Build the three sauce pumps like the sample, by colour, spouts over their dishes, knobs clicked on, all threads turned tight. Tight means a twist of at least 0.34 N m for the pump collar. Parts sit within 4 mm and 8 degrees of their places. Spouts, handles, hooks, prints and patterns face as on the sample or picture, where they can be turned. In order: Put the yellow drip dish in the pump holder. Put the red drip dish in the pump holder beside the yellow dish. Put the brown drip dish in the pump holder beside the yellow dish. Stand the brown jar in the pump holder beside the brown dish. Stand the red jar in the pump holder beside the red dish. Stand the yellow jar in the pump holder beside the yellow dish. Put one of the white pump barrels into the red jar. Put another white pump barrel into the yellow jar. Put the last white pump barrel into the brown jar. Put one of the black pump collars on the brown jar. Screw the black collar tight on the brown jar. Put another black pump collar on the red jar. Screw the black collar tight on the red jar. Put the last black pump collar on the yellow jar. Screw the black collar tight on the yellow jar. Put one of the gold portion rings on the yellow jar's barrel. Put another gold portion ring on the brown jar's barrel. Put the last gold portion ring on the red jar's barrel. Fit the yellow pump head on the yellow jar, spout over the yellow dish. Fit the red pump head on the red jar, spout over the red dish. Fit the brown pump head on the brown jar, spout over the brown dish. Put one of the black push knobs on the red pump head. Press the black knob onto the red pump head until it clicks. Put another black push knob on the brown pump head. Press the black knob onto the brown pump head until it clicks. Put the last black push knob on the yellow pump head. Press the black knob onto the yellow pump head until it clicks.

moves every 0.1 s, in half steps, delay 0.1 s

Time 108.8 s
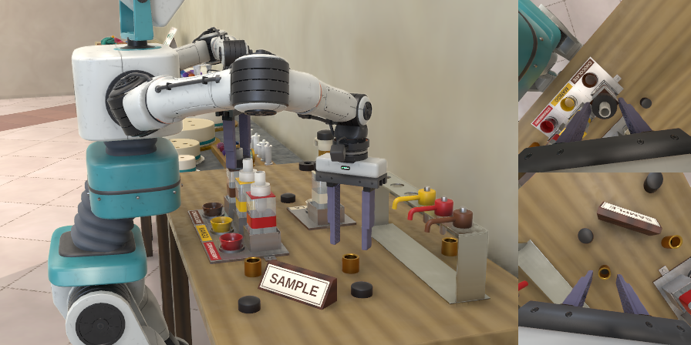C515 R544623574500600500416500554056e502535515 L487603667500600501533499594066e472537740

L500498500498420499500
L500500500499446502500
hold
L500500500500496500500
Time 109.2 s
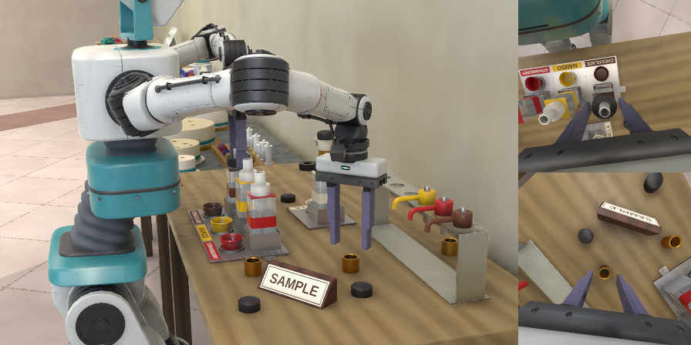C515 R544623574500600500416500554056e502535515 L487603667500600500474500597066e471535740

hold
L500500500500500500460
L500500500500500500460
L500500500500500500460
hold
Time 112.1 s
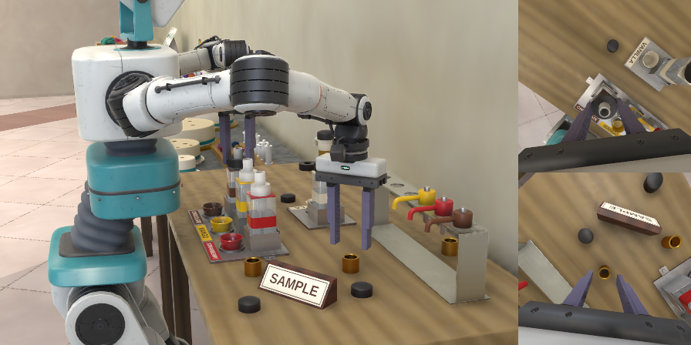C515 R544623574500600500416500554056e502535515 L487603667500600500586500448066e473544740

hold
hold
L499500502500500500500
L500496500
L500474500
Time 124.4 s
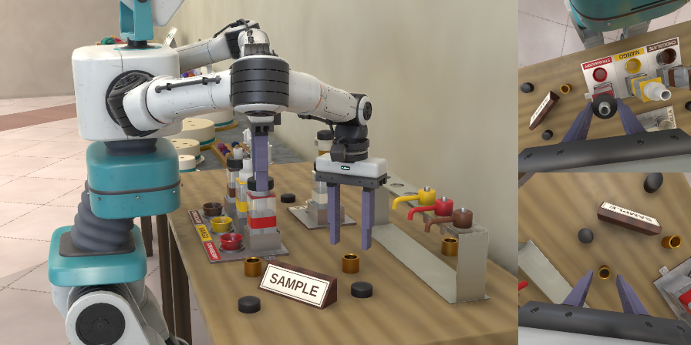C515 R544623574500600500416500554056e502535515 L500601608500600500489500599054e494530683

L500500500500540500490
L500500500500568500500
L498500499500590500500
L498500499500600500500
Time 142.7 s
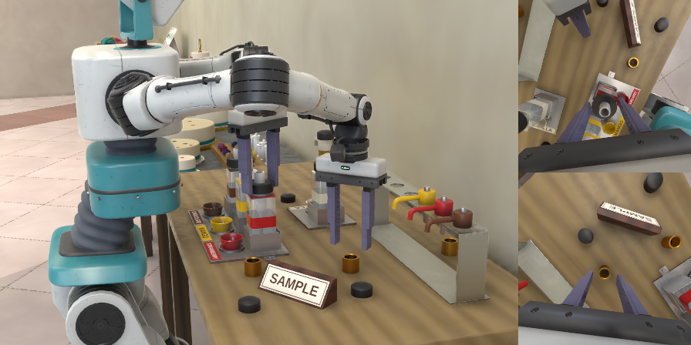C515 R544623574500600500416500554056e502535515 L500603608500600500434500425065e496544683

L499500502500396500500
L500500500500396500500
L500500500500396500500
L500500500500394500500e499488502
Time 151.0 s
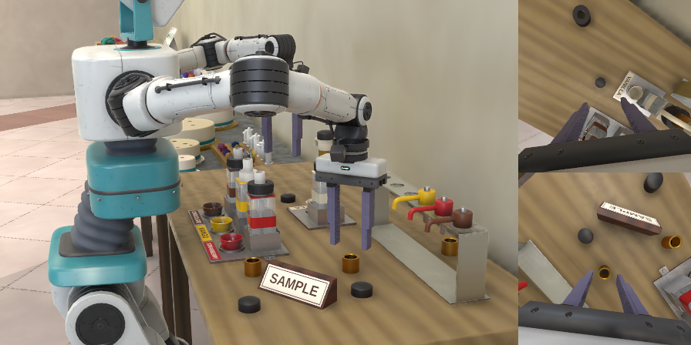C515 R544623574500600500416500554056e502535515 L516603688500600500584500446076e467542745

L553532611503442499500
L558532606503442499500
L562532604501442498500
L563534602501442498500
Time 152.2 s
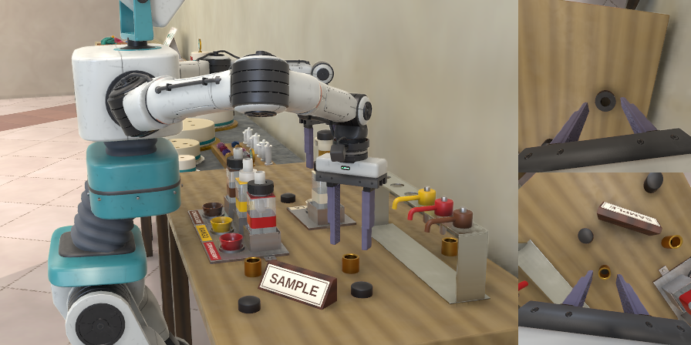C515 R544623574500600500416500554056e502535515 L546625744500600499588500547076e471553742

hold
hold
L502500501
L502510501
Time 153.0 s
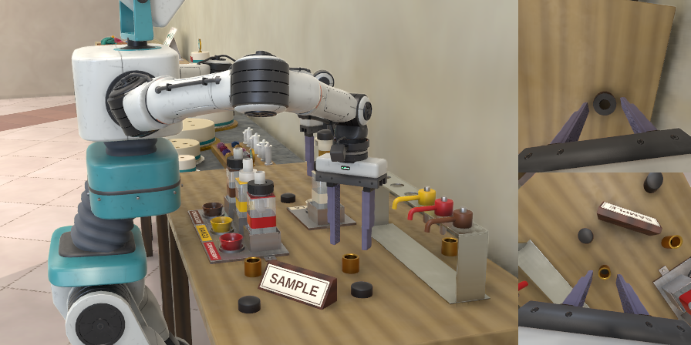C515 R544623574500600500416500554056e502535515 L547632744500600500588500547076e472556741

L500514500
hold
hold
L500498500502500501460
L500498500502500501460
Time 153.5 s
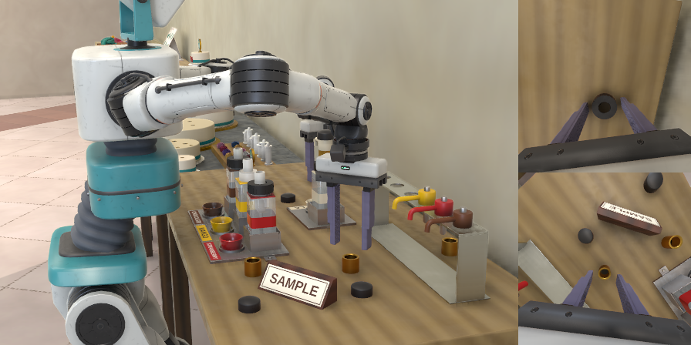C515 R544623574500600500416500554056e502535515 L547635744500600500588500547076e472558741

L500500500500500500460
L500500500500500500460
L500500500500500500490
L500500500500500500490
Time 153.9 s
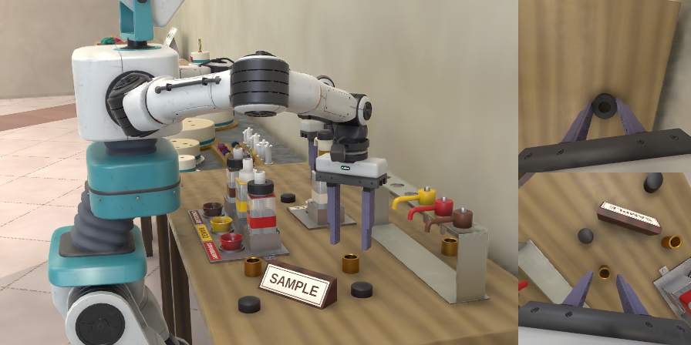C515 R544623574500600500416500554056e502535515 L547635744500600500588500547054e472558740

L500500500500500500490
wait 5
L495480488500494500500
L488458474500486500500
L474446450499472502500
L462442426497458501500e470470527
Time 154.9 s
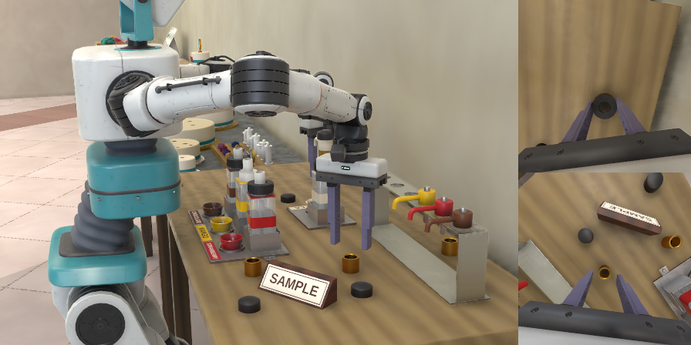C515 R544623574500600500416500554056e502535515 L546631741500600501586499551054e471556742

L455442411499448502500
L452444401499444502500
L451450399499444502500
L449452398497442501500
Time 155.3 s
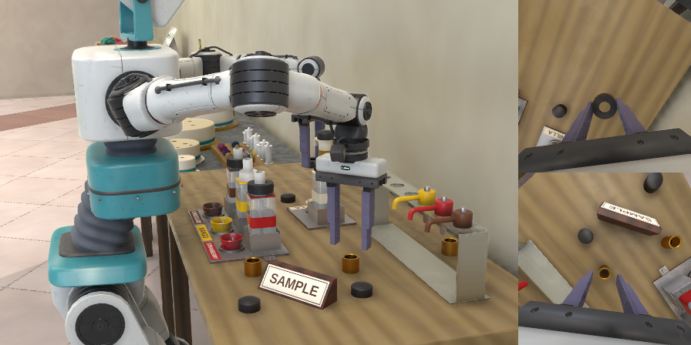C515 R544623574500600500416500554056e502535515 L536618722501600501561499579054e465550747

L449454398497440501500e505476496
L448454395498442503500
L448456395498442503500
L449458393497440501500
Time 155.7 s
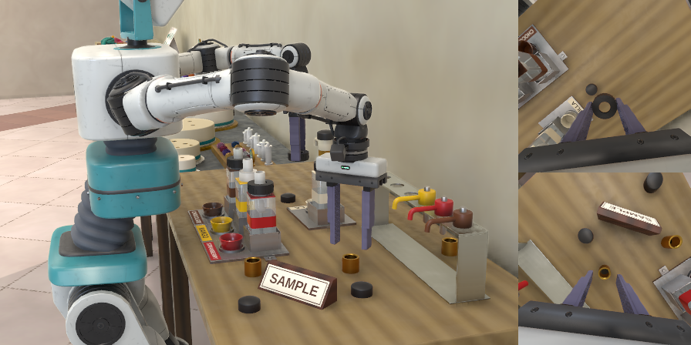C515 R544623574500600500416500554056e502535515 L525607700501600501521499598054e466546746

L449456393497440501500
L448456395499442502500e538464460
L448458395499442502500
L449460393499440502500
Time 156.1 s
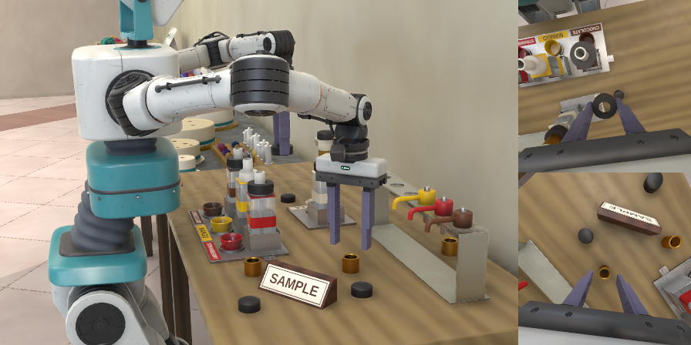C515 R544623574500600500416500554056e502535515 L513598677501600500476500597054e473540740

L449462393497440501500
L448464395497440501500
L450470400497442501500
L456478409497448501500e526458429
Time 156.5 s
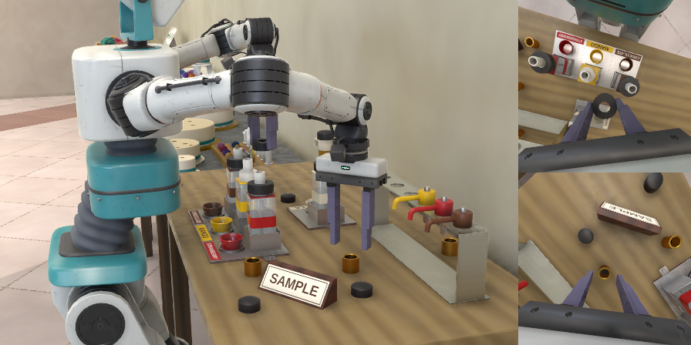C515 R544623574500600500416500554056e502535515 L500589651501600501432500573054e484528721

L470494433499462502500e517470447
L482508459499476502500
L492508482
L498502496498498499500
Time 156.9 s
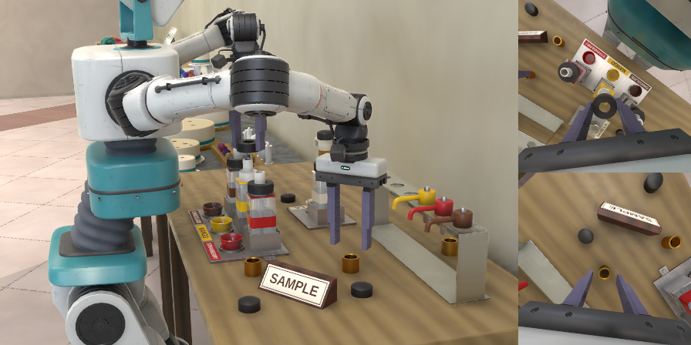C515 R544623574500600500416500554056e502535515 L494588639500600501416500554054e486524713

L500500500
hold
L500502500
L500516500
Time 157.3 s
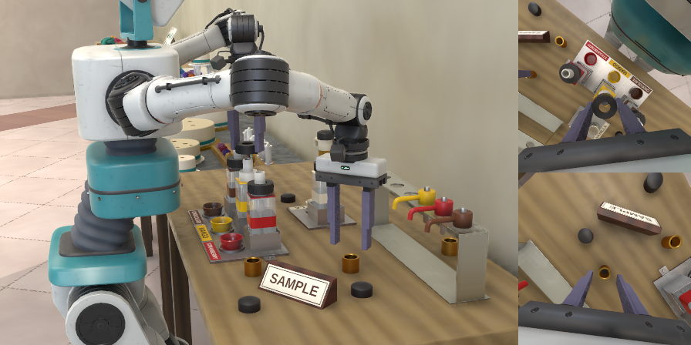C515 R544623574500600500416500554056e502535515 L494588638500600500415500553054e487524713

L500530500
L500538500
L500538500
L500534500
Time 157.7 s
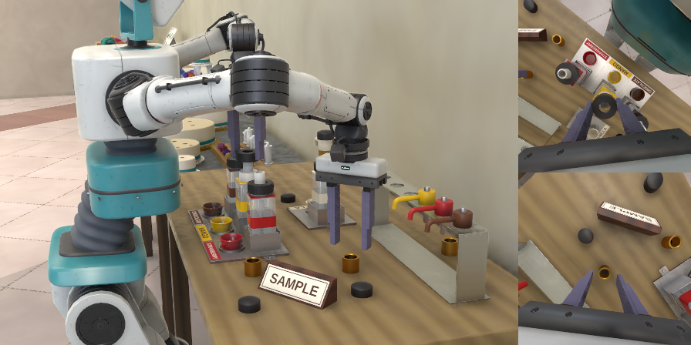C515 R544623574500600500416500554056e502535515 L494594638500600500415500553054e488527713

L500528500
L500524500
L500520500
L500512500
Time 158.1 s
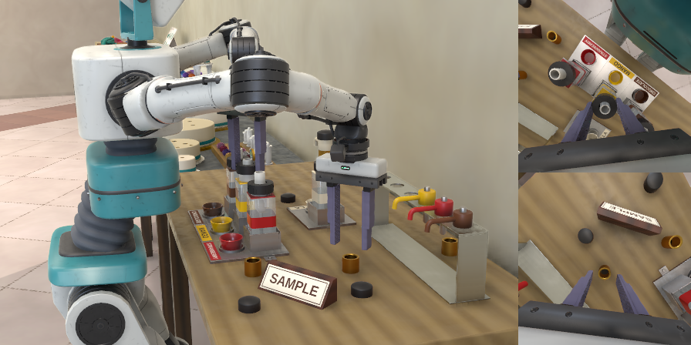C515 R544623574500600500416500554056e502535515 L494601638500600500415500553054e489531713

hold
hold
L499504502500528500500
L499502502500558500500
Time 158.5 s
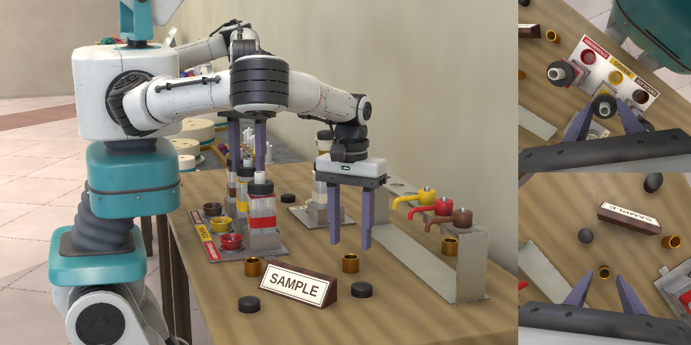C515 R544623574500600500416500554056e502535515 L494601638500600500417500556054e489531713

L499502502500582500500
L500502500500598500500
L500502500500606500500e504514498
L499502502500608500500
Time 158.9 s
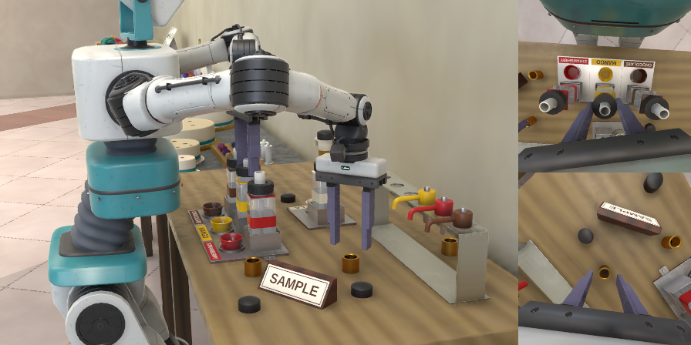C515 R544623574500600500416500554056e502535515 L494601638500600500468500595054e489534713

L499502502500608500500
L499502502500608500500
L500502500500608500500
L500502500500608500500
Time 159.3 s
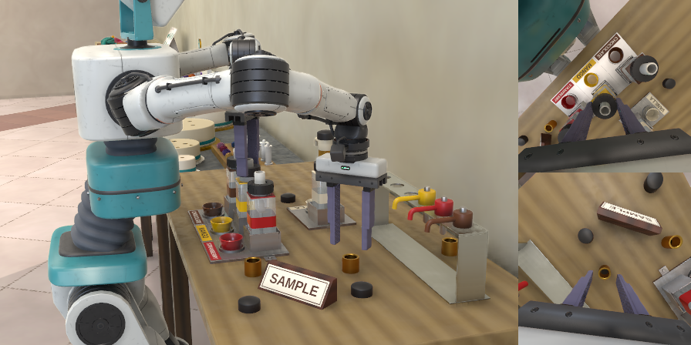C515 R544623574500600500416500554056e502535515 L494601638500600500548500588054e490538713

L500502500500608500500e502510497
L499502502500608500500
L499502502500608500500
L500502500500608500500
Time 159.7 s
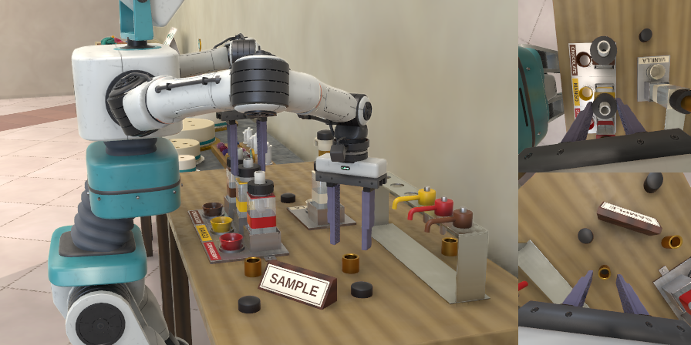C515 R544623574500600500416500554056e502535515 L494601638500600500597500524054e491541713

L500502500500608500500
L500502500500608500500
L500502500500608500500e501508498
L500502500500608500500
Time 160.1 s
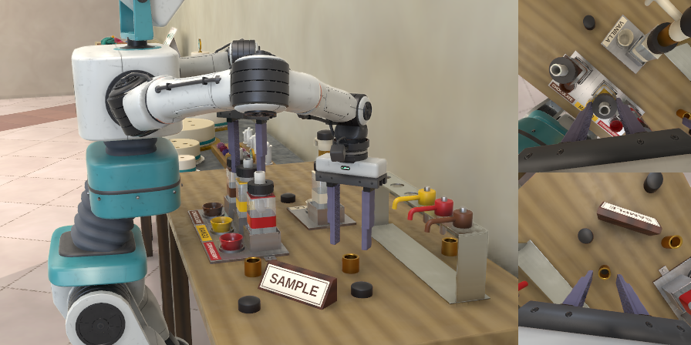C515 R544623574500600500416500554056e502535515 L494601638500600500584500445054e491545712

L500502500500608500500
L500502500500608500500
L500502500500606500500
L500502500500606500500
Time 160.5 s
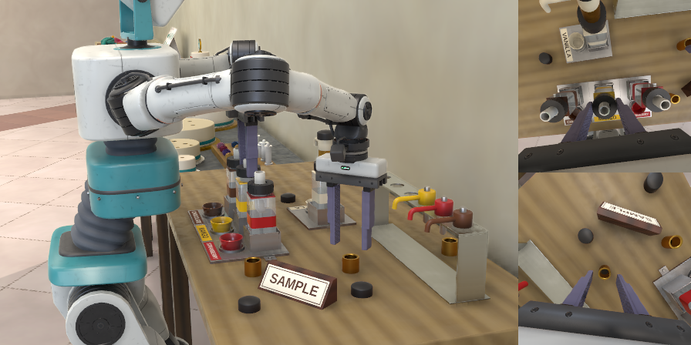C515 R544623574500600500416500554056e502535515 L494601638500600500516500401054e491547712

L500502500500608500500e498486503
L500502500500608500500e497474505
L499502502500606500500
L499502502500604500500
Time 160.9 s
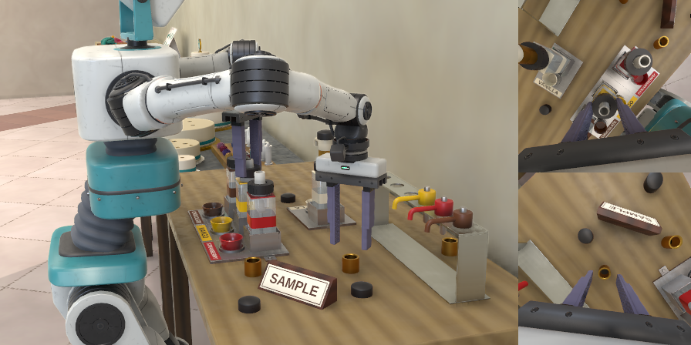C515 R544623574500600500416500554056e502535515 L494602638500600500438500421054e491545712

L499502502500590500500
L500502500500568500500
L500502500500538500500
hold
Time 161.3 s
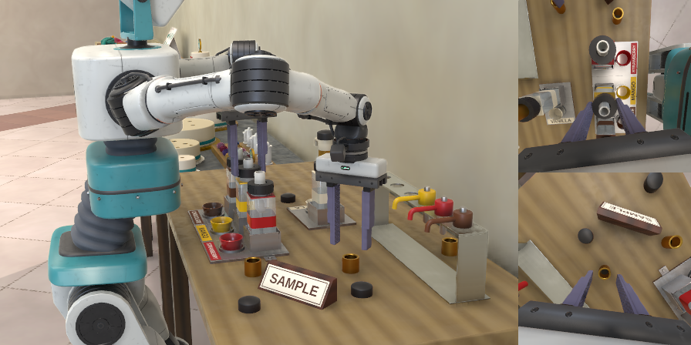C515 R544623574500600500416500554056e502535515 L494602638500600499404500472054e491547712

hold
L500502500500500500512
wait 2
L500502500500498500500
hold
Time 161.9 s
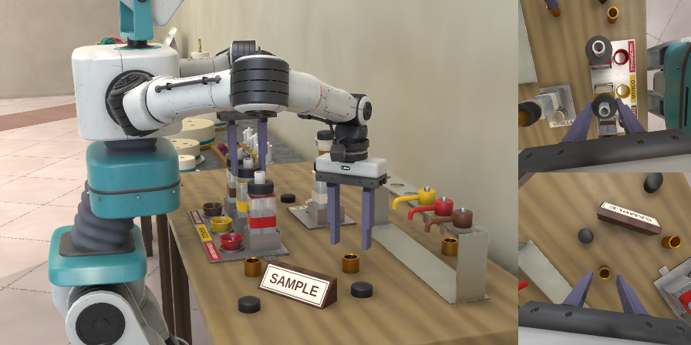C515 R544623574500600500416500554056e502535515 L494602638500600500404500473054e491547712

hold
L500500500500494500500
L500500500500472500500e499492502
L500500500500446500500
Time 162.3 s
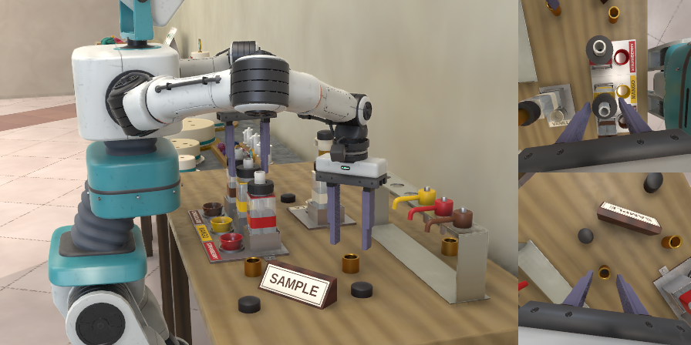C515 R544623574500600500416500554056e502535515 L494602638500600500404500471066e491547712

L500500500500420500500
L500500500500402500500
L499500502500396500500e498486503
L500500500500394500500
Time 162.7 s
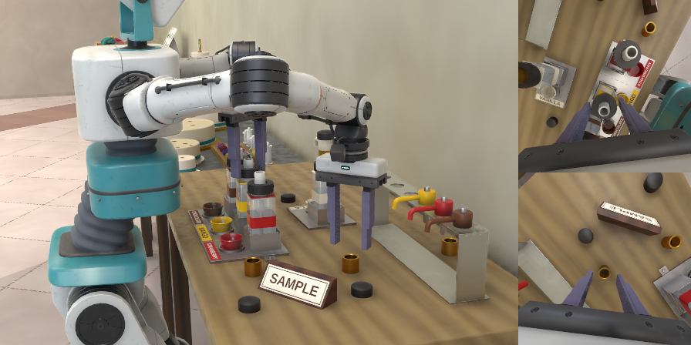C515 R544623574500600500416500554056e502535515 L494602638500600500436500423066e491546712

L500500500500394500500
L500500500500394500500
L500498500500394500500e498484499
L500500500500394500500
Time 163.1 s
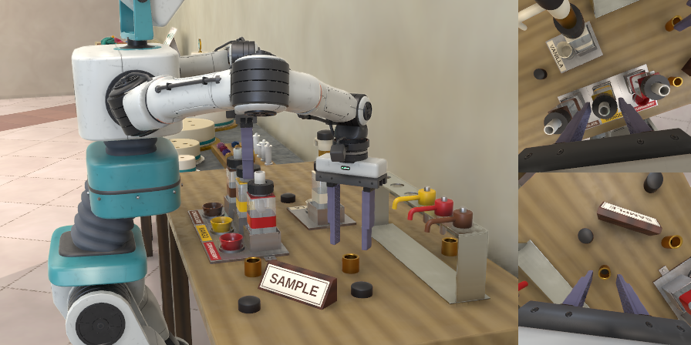C515 R544623574500600500416500554056e502535515 L494602638500600500512500401066e491543713

L502500501500394500500
L500500500500394500500e498484499
L500500500500394500500
L500500500499394502500
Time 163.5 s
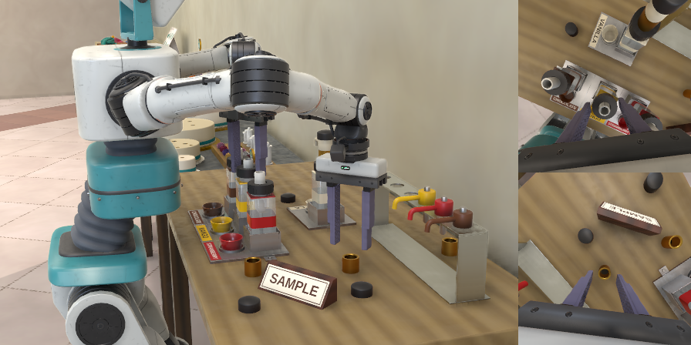C515 R544623574500600500416500554056e502535515 L494602638501600500580500441066e491540713

L499500502499394502500e497484498
L500500500500394500500
L500500500500394500500
L500500500500394500500
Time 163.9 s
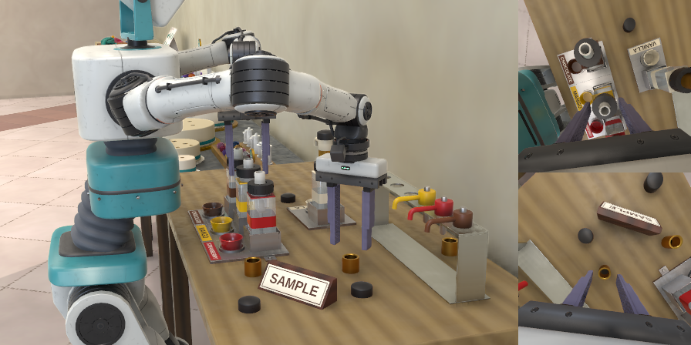C515 R544623574500600500416500554056e502535515 L494602638500600500598500518066e490536713

L500500500500394500500e496478500
L498500499500396500500
L500500500500412500500
L500500500499432502500
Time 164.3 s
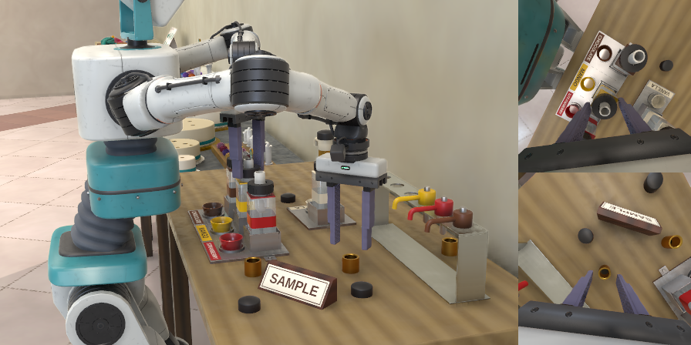C515 R544623574500600500416500554056e502535515 L494602638500600500555500584066e489532713

L500500500499462502500
L500500500500488500500
hold
L500500500500502500460
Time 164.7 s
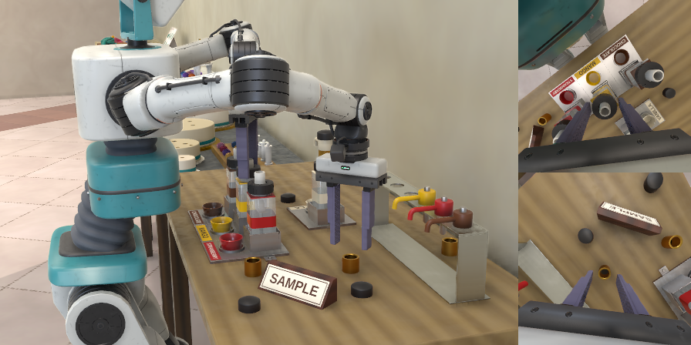C515 R544623574500600500416500554056e502535515 L494602638500600500525500597066e489531713

L500500500500502500460
L500500500500500500460
L500500500500500500460
L500500500500504500490
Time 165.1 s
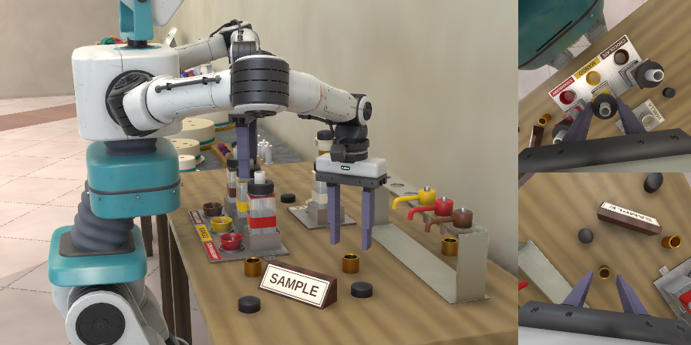C515 R544623574500600500416500554056e502535515 L494602638500600500525500597054e489531713

L500500500500528500490
L500500500500556500490
L500500500500580500500e502508501
L500500500500598500500
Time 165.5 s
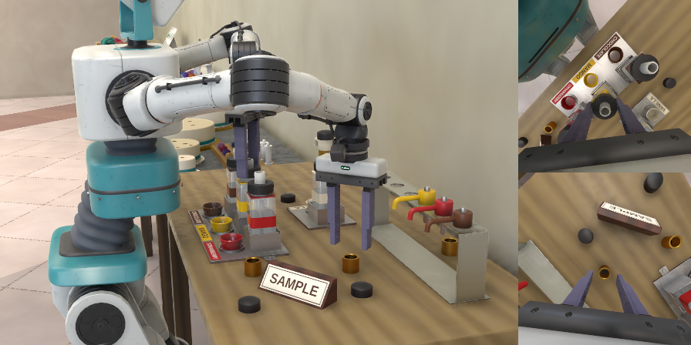C515 R544623574500600500416500554056e502535515 L494602638500600500546500589054e489532713

L500500500500606500500
L500500500500606500500
L500500500500606500500
L500500500500608500500e503514499
